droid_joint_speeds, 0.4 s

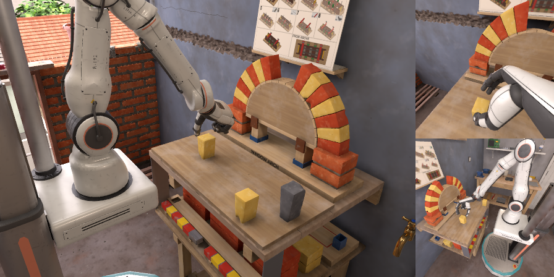R joints 5 4 142 95 31 -98, 521 122 143, 1 49 -87, 100 0 1, 68, tips 21 22 177, 33 111 178, 9 111 178, -14 57 94, -30 55 85. Torso joints 538. Base. Camera -155 -823 709, 52 72 -46, 81 -58 -1

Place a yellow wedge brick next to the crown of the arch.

[0.00, 0.01, 0.00, 0.03, 0.00, -0.04, 0.50, 0.000, 0.000, 0.000, 0.000, 0.000, 0.000, 0.000, 0.000, 0.000, 0.000, 0.000, 0.000, 0.000, 0.000, 0.000, 0.000, 0.000, 0.000, 0.000]
